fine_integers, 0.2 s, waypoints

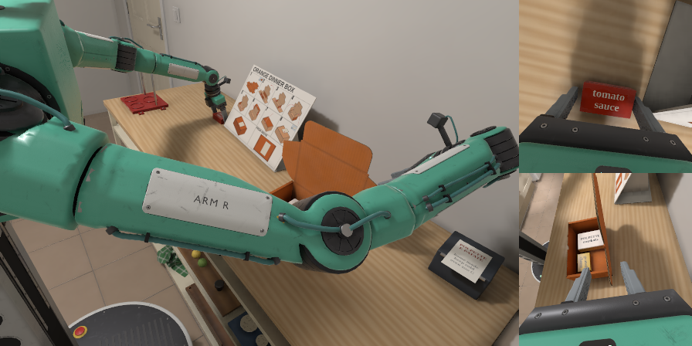R 750 -244 1061, -22 67 -71, 96 29 -1, 51. L 659 672 840, 25 5 -97, 18 -98 -1, 91. Base. Camera 209 -625 1474, 38 73 -57, 90 -43 5
75021,-24369,106109,-14583,-19550,-5870,5074,65911,67247,83966,-30741,-2840,-3958,9063,0,0,0

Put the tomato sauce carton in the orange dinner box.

75018,-24352,106123,-14578,-19547,-5872,5074,65883,67217,83886,-30739,-2834,-3950,8763,-2,-1,2
